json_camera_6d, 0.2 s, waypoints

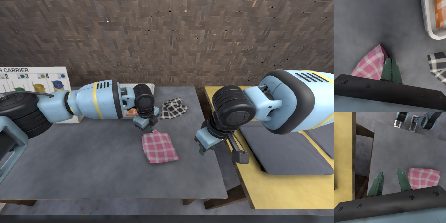R 141 133 395, 0 70 72, -89 33 -32, 34. L -85 91 548, 1 70 72, 56 -60 57, 1. Base. Head 0 46. Camera 1305, 0 -70 -72
{"right": {"position": [0.141, 0.133, 0.395], "rotation": [0.454, 0.638, -0.622, -0.891, 0.326, -0.317], "gripper": 0.034}, "left": {"position": [-0.085, 0.091, 0.548], "rotation": [-0.826, -0.402, 0.396, 0.564, -0.595, 0.572], "gripper": 0.001}, "base": [0.000, 0.000, 0.000], "head": [0.001, 0.799]}

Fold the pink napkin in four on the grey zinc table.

{"right": {"position": [0.141, 0.133, 0.396], "rotation": [0.454, 0.638, -0.622, -0.891, 0.326, -0.317], "gripper": 0.034}, "left": {"position": [-0.095, 0.087, 0.546], "rotation": [-0.901, -0.310, 0.305, 0.435, -0.649, 0.624], "gripper": 0.001}, "base": [0.000, 0.000, 0.000], "head": [0.001, 0.799]}
